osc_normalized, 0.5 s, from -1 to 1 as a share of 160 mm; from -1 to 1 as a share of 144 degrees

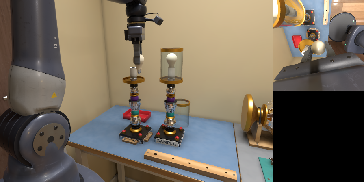R 470 -43 379, 1 -1 -100, -94 -33 -1, 43. Base. Camera -122 -348 458, 84 45 -29, 46 -89 -4

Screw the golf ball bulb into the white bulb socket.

[0.306, 0.303, 0.170, 0.000, 0.003, 0.238, 0.31, 0.000, 0.000, 0.000]
